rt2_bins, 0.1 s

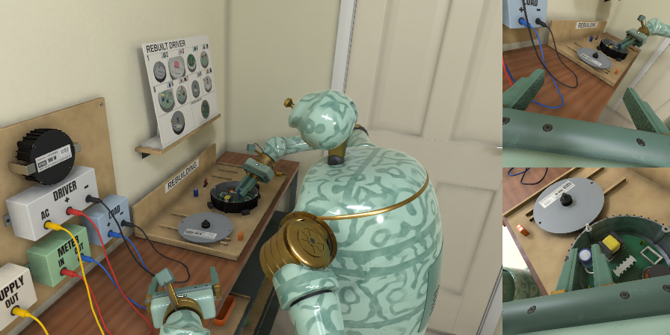R 510 -209 81, 25 76 -60, 95 -30 1, 16. L 329 301 147, 63 -75 -19, -75 -65 10, 110. Base. Camera -96 767 677, 46 -79 -40, -86 -51 3

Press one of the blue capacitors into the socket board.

0 128 128 125 128 128 128 238 128 128 128 128 128 128 0 128 128 128
